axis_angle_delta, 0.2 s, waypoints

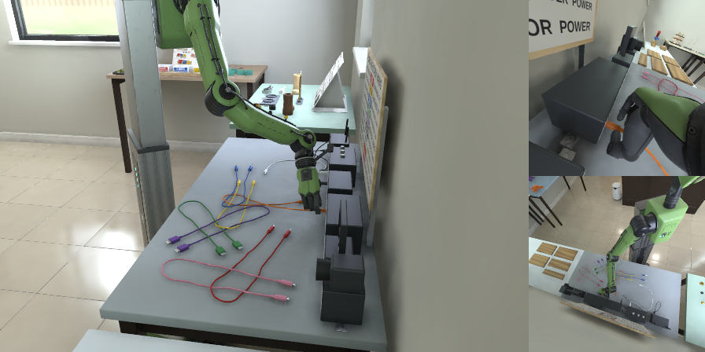R 295 -579 41, 23 -13 -96, -56 -83 -3, 11, tips 17 29 106, 18 66 108, 6 43 74, -10 40 65. Base. Camera -325 -1541 663, 38 83 -41, 91 -41 0

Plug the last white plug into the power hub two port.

position: -0.6 0.2 1.6; rotation: -1.00 0.05 0.01 1.6; gripper: 1.1; thumb: 0.0 0.0 0.0; index: 0.0 0.1 0.0; middle: 0.0 0.0 0.0; ring: 0.0 0.0 0.0
base: 0.0 0.0 0.0
